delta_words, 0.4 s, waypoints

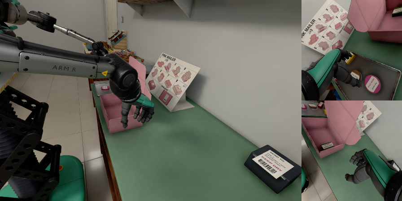R -38 290 376, -14 99 2, 56 6 83, 43, tips 15 18 125, 21 76 125, 4 76 125, -12 77 122, -27 78 109. L -225 353 921, 0 100 -1, -99 0 14, 92, tips 15 7 124, 21 -101 126, 4 -100 125, -12 -102 121, -27 -98 106. Base. Camera 457, 5 49 87, 100 -9 0

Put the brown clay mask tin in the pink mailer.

R right 0 close 1t500500500i500500500r500499500l500499500 L left 4 down 34 away 47 cw 5 open 1m500500500r500500500l499497499 B500500500
